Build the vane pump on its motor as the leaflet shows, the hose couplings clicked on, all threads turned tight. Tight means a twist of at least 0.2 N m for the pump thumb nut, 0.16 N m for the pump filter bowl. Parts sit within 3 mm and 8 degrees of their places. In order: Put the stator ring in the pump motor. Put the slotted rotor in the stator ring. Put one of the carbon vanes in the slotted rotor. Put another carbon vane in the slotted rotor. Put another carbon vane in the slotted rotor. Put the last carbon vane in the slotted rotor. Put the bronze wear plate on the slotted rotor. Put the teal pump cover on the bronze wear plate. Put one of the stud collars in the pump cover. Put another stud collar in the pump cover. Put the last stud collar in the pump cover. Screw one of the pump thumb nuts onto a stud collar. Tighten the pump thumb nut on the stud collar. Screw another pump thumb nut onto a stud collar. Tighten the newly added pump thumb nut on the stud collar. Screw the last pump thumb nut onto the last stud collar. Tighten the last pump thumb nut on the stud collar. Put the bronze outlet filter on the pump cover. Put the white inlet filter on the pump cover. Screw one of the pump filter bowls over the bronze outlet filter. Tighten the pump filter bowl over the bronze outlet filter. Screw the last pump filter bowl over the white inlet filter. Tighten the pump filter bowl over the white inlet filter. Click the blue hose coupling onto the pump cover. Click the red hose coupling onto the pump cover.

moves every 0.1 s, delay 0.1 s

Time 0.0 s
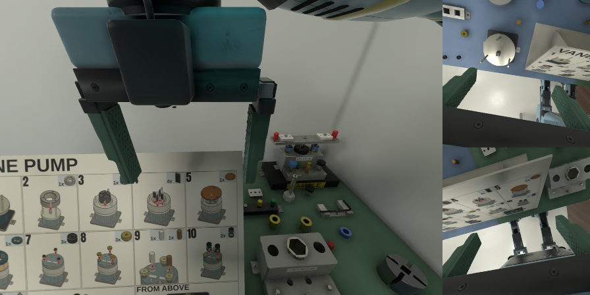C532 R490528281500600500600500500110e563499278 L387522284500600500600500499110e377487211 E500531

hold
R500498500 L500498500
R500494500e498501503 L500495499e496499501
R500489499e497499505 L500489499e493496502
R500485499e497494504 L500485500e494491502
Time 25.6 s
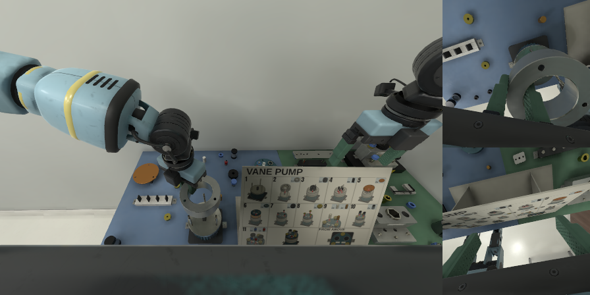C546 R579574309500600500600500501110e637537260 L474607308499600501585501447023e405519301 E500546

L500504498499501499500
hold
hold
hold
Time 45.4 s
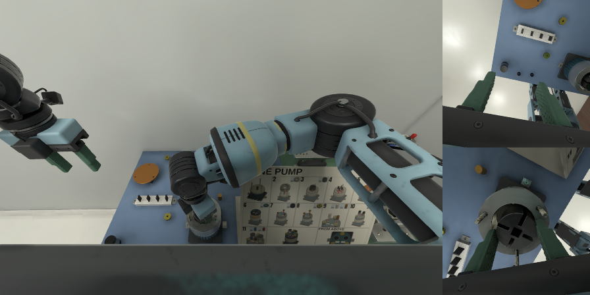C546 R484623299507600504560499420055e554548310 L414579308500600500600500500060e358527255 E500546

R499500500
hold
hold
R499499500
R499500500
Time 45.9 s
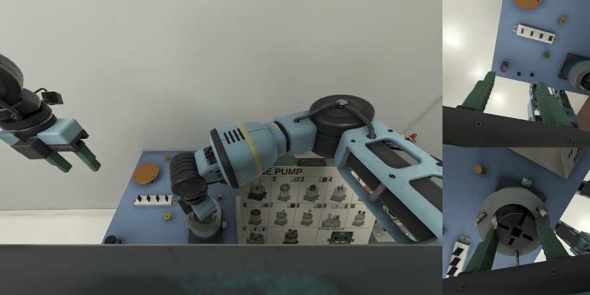C546 R484623299507600504560499420055e554549310 L414579308500600500600500500060e358527255 E500546

R499500500
hold
R499499500
R499500500
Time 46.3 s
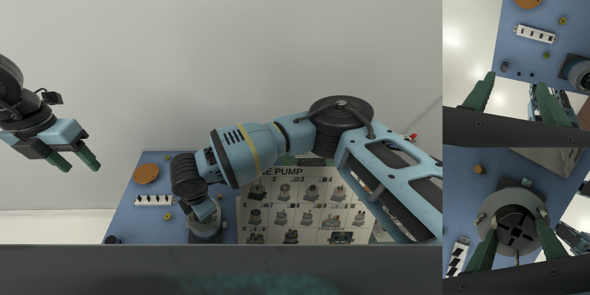C546 R484624299507600504560499420055e554549310 L414579308500600500600500500060e358527255 E500546

R499500500
hold
R499499500
R499500500
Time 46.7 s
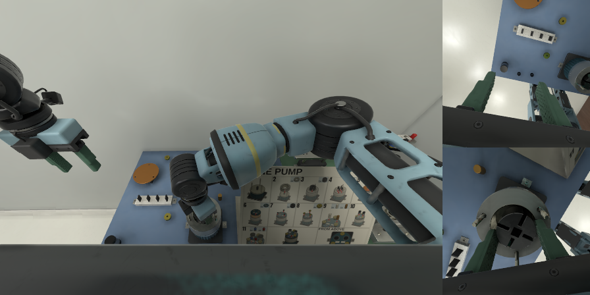C546 R484624299507600504560499420055e554549310 L414579308500600500600500500060e358527255 E500546

hold
R499499500
R499499500
R499500500
hold
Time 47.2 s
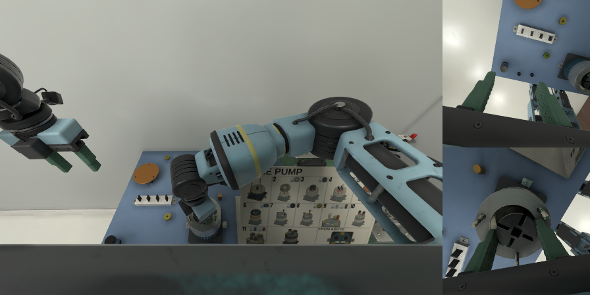C546 R484625299507600504560499420055e554550310 L414579308500600500600500500060e358527255 E500546

R499499500
R499499500
R499500500
hold
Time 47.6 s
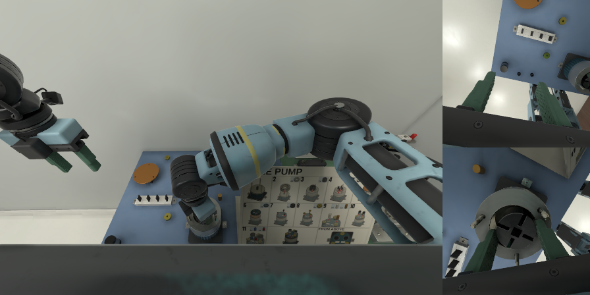C546 R484626299507600504560499420055e553550310 L414579308500600500600500500060e358527255 E500546

R499499500
R499499500
R499500500
hold
R499500500
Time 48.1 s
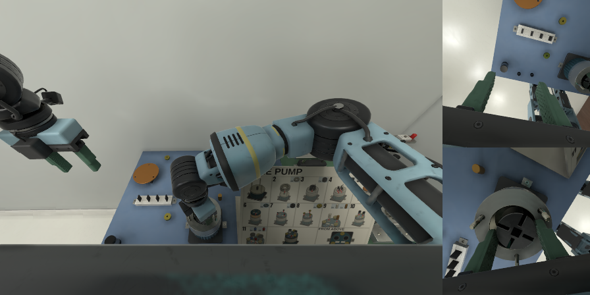C546 R484626300507600504560500420055e553550310 L414579308500600500600500500060e358527255 E500546

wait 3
R500500500
hold
R500500500500499500500
R501500500
hold
R500500500
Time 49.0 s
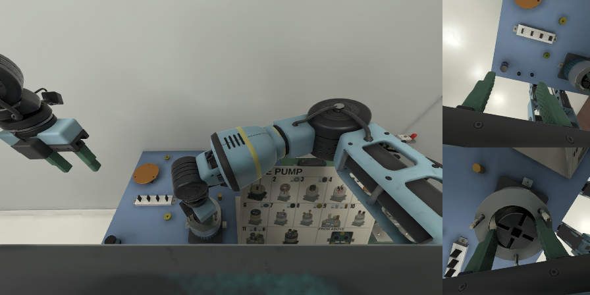C546 R484626299506600505561500421055e554550310 L414579308500600500600500500060e358527255 E500546

R500500500
hold
R500501499
R499500500
hold
R499500501
R499500502
R500500502
hold
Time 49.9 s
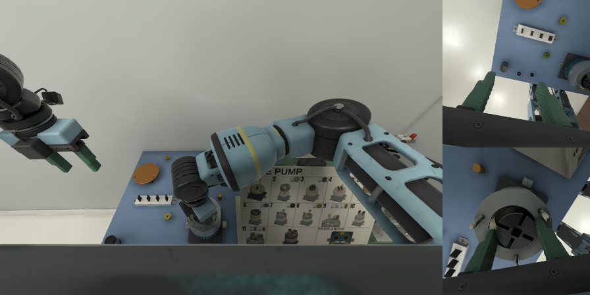C546 R484626300506600505561500421055e554551311 L414579308500600500600500500060e358527255 E500546

hold
R501500501
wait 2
R501500500
R501500499
hold
